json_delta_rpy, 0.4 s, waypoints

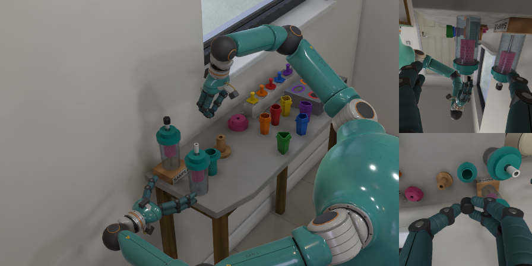R 519 -149 1051, 22 -11 -97, 44 90 0, 11, tips 0 -14 144, 12 16 146, -12 12 145. L 576 66 899, -35 -94 1, 94 -35 0, 126, tips 0 76 145, 12 -74 147, -12 -74 147. Base. Camera 73 1164 1972, 28 -76 -59, -95 -32 -5

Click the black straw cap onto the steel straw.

{"right": {"position": {"x": 17.4, "y": 83.7, "z": -24.0}, "rotation": {"roll": 0.1, "pitch": -0.4, "yaw": -0.5}, "grip": 0.00, "thumb": {"thumb_x": 0.0, "thumb_y": 16.6, "thumb_z": -7.5}, "index": {"index_x": 0.0, "index_y": -14.8, "index_z": -6.1}, "middle": {"middle_x": 0.0, "middle_y": -12.6, "middle_z": -5.3}}, "left": {"position": {"x": 0.1, "y": 0.3, "z": -0.1}, "rotation": {"roll": 0.7, "pitch": -0.1, "yaw": -0.3}, "thumb": {"thumb_x": 0.0, "thumb_y": 0.3, "thumb_z": -0.5}, "index": {"index_x": 0.0, "index_y": -0.6, "index_z": 0.3}, "middle": {"middle_x": 0.0, "middle_y": -0.3, "middle_z": 0.1}}, "base": {"forward": -0.1, "left": -0.2, "turn_left": 0.0}}
